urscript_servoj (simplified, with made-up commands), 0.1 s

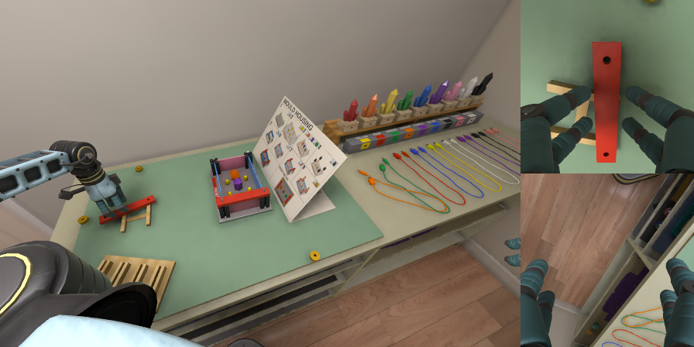R joints -25 119 31 107 115 -85 -46, 431 -339 274, 0 0 -100, 24 97 0, 112, tips 19 -66 131, 19 66 131, -19 66 131, -19 -66 131. L joints 90 109 -109 90 -90 70 40, 268 625 59, 0 0 -100, 51 86 0, 32, tips 19 25 130, 19 -23 130, -19 -23 130, -19 24 130. Torso joints 702. Base. Head 27 45. Camera 125 37 605, 63 32 -71, 45 -89 0
right: servoj([-0.4437, 2.0723, 0.5403, 1.8727, 2.0153, -1.4794, -0.8048])
right: rq_move(0)
right: set_thumb([0.019, -0.066, 0.131])
right: set_index([0.019, 0.066, 0.131])
right: set_middle([-0.019, 0.066, 0.131])
right: set_ring([-0.019, -0.066, 0.131])
left: servoj([1.5706, 1.9088, -1.9083, 1.5762, -1.5745, 1.2284, 0.7030])
left: rq_move(182)
left: set_thumb([0.019, 0.025, 0.130])
left: set_index([0.019, -0.023, 0.130])
left: set_middle([-0.019, -0.023, 0.130])
left: set_ring([-0.019, 0.024, 0.130])
set_torso([0.702])
set_base([0.000, 0.000, 0.0000])
set_head([0.4656, 0.7858])

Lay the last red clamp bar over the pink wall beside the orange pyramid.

left: servoj([1.5555, 1.8847, -1.9532, 1.5564, -1.5618, 1.1676, 0.7037])
left: rq_move(188)
left: set_thumb([0.019, 0.025, 0.131])
left: set_index([0.019, -0.025, 0.131])
left: set_middle([-0.019, -0.025, 0.131])
left: set_ring([-0.019, 0.025, 0.131])
